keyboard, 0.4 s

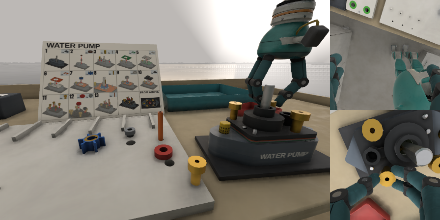R 238 77 304, 1 100 0, -99 1 12, 15, tips 0 -15 144, 12 17 146, -12 17 146. L -355 -210 -18, 0 100 0, 88 0 48, 126, tips 0 75 145, 12 -74 147, -12 -74 147. Base. Head -29 18. Camera 188, 0 31 95, 100 0 0

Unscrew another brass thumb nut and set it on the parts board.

R> d1 w2 q15 x15
